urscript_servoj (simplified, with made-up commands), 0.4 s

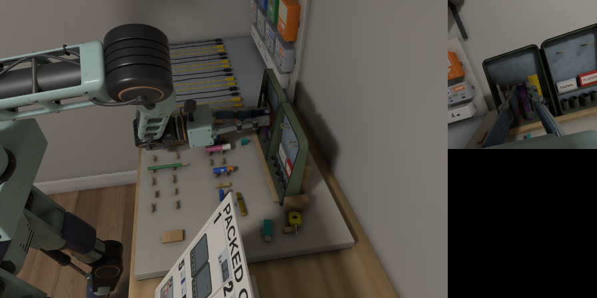R joints 11 76 37 121 -1 -105 146, 616 153 120, 100 -1 3, -1 -100 -4, 20. Torso joints 408. Base. Camera 449 -481 618, 8 73 -68, 99 -15 -4
servoj([0.1923, 1.3273, 0.6484, 2.1110, -0.0201, -1.8366, 2.5469])
rq_move(217)
set_torso([0.408])
set_base([0.000, 0.000, 0.0000])

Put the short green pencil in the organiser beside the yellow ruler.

servoj([0.2220, 1.2982, 0.7028, 2.2185, 0.0548, -1.8363, 2.5182])
set_base([0.000, 0.000, -0.0002])
